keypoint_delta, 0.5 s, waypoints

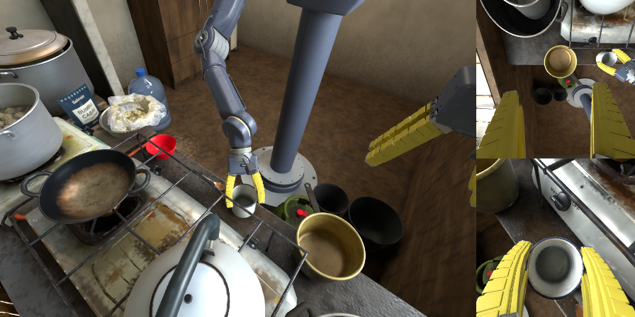R 38 628 361, 10 79 -61, -99 0 -16, 79. L 283 266 201, 0 100 0, -85 0 52, 110. Camera 695, 2 75 66, 100 -3 0

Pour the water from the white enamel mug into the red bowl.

R501457553490500499509501502 L500500500
